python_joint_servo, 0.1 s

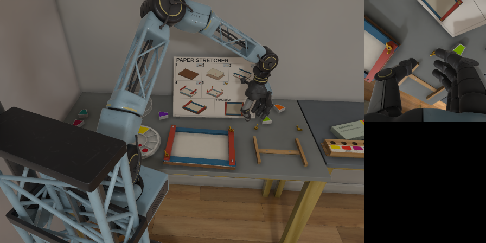R joints -7 48 -47 94 41 57 -22, 710 -292 102, 0 1 -100, 84 -54 0, 43, tips 0 -34 176, 30 32 178, 0 32 178, -30 32 178. Torso joints 448. Base. Camera -348 -398 864, 72 31 -62, 40 -92 0
arm.servo_j([-0.124, 0.830, -0.827, 1.640, 0.712, 0.998, -0.378])
arm.gripper.move(0.043)
arm.move_thumb(0.000, -0.034, 0.176)
arm.move_index(0.030, 0.032, 0.178)
arm.move_middle(0.000, 0.032, 0.178)
arm.move_ring(-0.030, 0.032, 0.178)
torso.move(0.448)
base.move(0.000, 0.000, 0.000)

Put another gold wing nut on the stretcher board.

arm.servo_j([-0.062, 0.855, -0.776, 1.568, 0.689, 1.002, -0.529])
